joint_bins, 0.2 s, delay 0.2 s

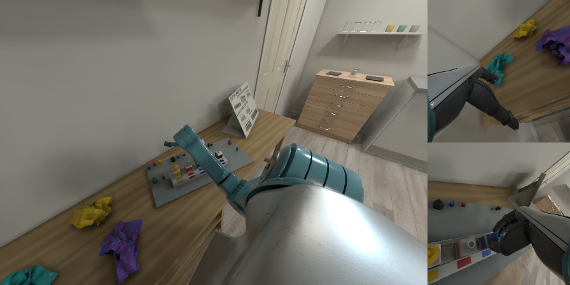R joints 21 21 11 112 -17 -112 55, 429 -472 888, 0 0 -100, 20 -98 0, 22, tips 15 29 124, 24 66 125, 7 66 125. L joints 12 9 -17 144 0 -114 19, 374 179 914, -6 0 -100, -100 0 6, 96, tips 15 12 123, 21 -106 124, 4 -106 125. Torso joints 301. Base. Head -60 38. Camera 114 -75 1370, 39 -68 -61, -87 -50 0

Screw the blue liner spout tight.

107 147 148 127 197 163 65 75 128 127 128 128 128 128 128 128 128 128 128 128 128 128 128 128 255 128 128 128 128 128 128 128 128 128 128 128 128 128 128 128
